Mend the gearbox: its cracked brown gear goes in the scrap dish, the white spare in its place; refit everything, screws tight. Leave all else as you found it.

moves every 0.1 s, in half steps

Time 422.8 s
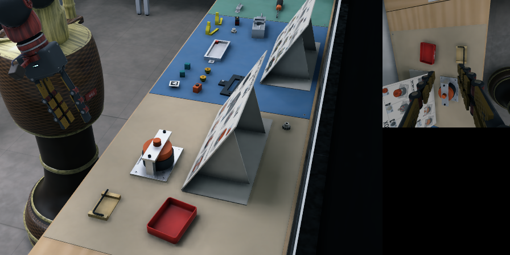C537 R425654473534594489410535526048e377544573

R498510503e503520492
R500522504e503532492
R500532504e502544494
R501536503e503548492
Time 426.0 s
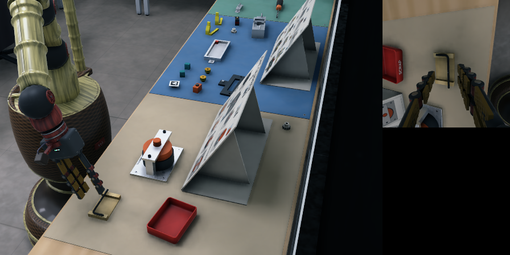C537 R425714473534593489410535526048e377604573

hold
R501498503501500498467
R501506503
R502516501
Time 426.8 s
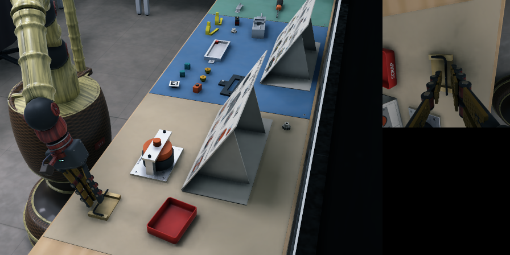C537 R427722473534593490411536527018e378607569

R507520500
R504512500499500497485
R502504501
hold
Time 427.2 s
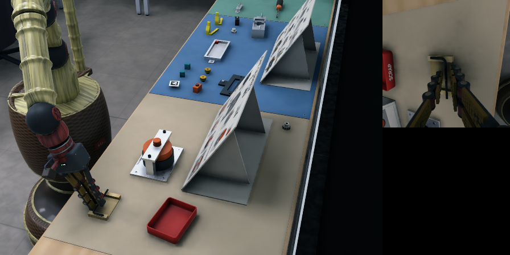C537 R428725473535593490411537527015e379608568

hold
R502502501500500500500
R504500500500500500500
hold
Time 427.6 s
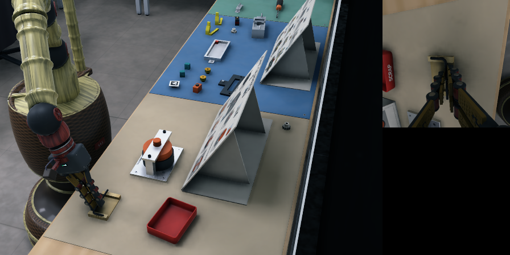C537 R428726472535593490411536527005e379609568

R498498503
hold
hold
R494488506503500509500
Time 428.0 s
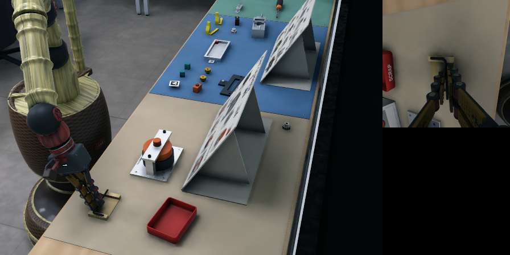C537 R428726472535593490411536527004e379609568

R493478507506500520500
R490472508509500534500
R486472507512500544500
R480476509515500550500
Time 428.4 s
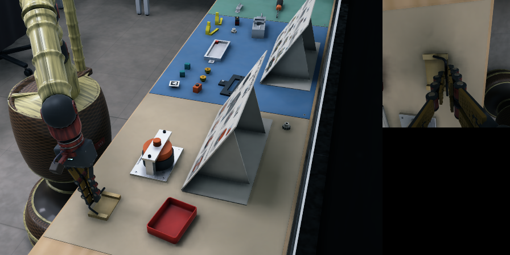C537 R425721474511599497405512529006e384609567

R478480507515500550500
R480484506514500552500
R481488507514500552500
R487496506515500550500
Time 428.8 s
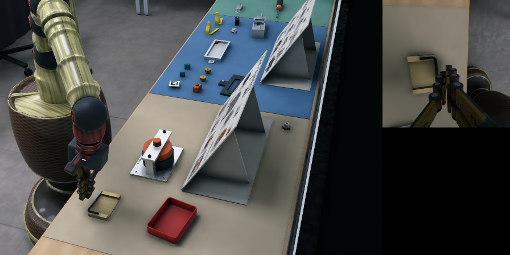C537 R422719475476597507407475528000e394617561

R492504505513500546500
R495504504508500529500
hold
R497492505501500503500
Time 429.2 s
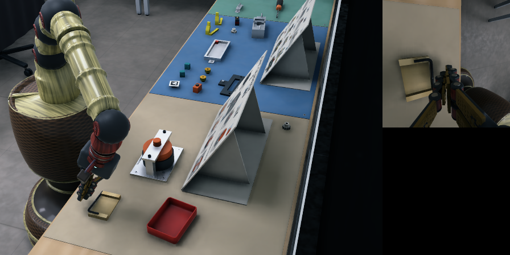C537 R421721475461591512413459527000e401626556

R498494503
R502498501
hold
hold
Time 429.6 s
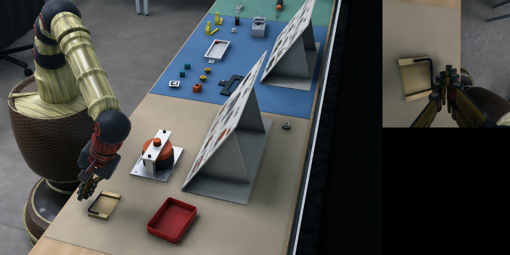C537 R421721475460591513413458527000e402626556

R501496503496500495519
R505496503492498487500
R508496503485496479500
R511496502482496472500
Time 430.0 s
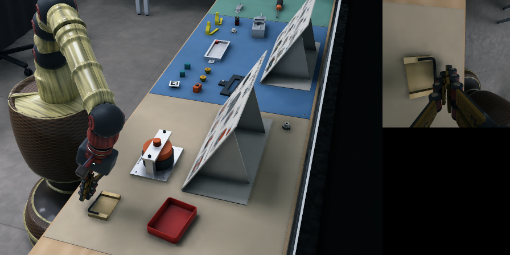C537 R422721475469595505409469527000e399621559

R511498502480496468500
R512500500480496468500
R512502500480496468500
R510506499481496471500
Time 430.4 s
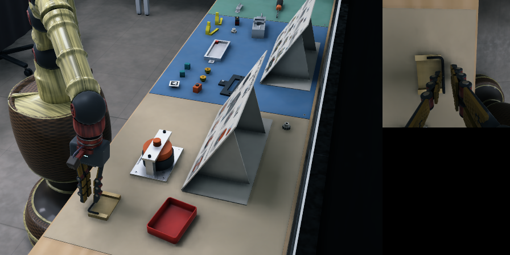C537 R425722475491599491404493527019e392612568

R504512500487498480500
R500516500
R501516498
R500512500500500500481
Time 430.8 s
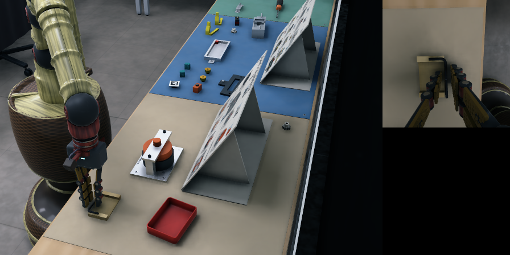C537 R425726474497599488404500527019e389610569

hold
R498496503
hold
hold
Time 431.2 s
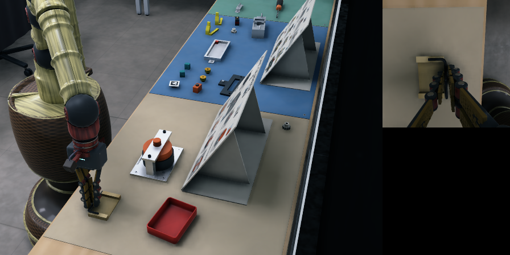C537 R425726474497599487404500527006e389610569

hold
hold
hold
hold
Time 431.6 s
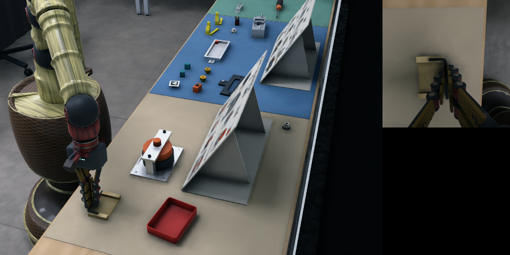C537 R425726474497599488404500527005e389610569

hold
hold
R501496503
hold
R501494503
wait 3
R499490502503500499500
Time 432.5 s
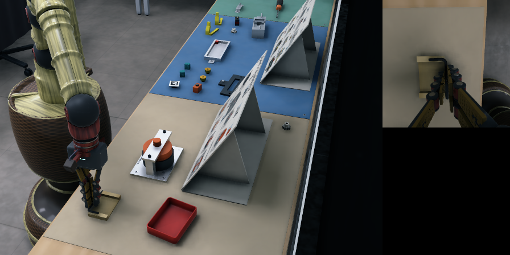C537 R425726474497599488404500527005e389610569

R500484500508500498500
R500476500515500495500
R501476498518500495500
R509482497512502496500
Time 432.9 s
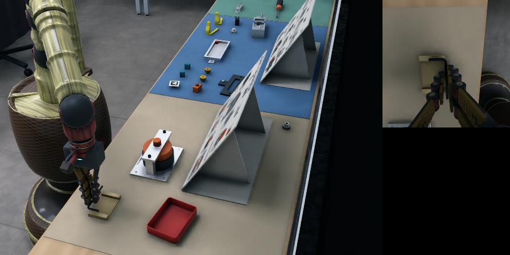C537 R426722473499600498404500527005e389612566

R519490493508504498500
R519502496
R511512498
R504514500
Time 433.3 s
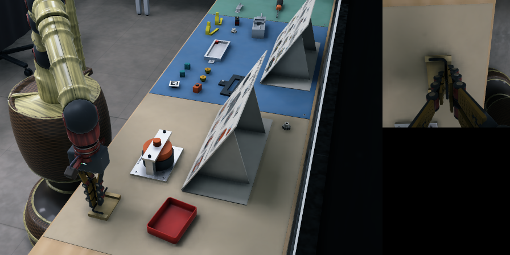C537 R429724472499600500404499528005e391615563

R499508502498502499500
R498504503
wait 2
R501496503500500500511
hold
